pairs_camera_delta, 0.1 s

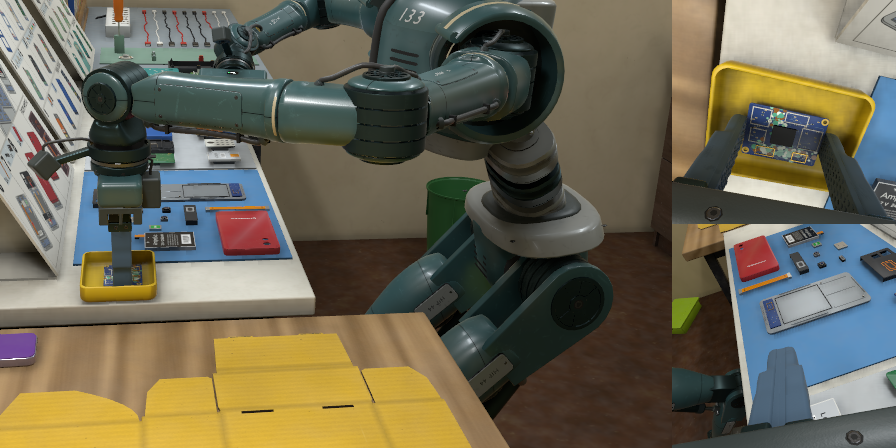R -169 -152 1618, 1 74 -67, -100 -3 -5, 0. L -249 50 1195, -5 94 35, -19 -35 92, 59. Base. Camera 487, 5 -94 -34

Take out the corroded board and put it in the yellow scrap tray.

R: position x=+0 y=+0 z=+0 rotation rx=+0.1 ry=+0.0 rz=+0.0 | L: position x=+0 y=+5 z=+2 grip=-4 | base forward=+0 left=+0 turn_left=+0.0
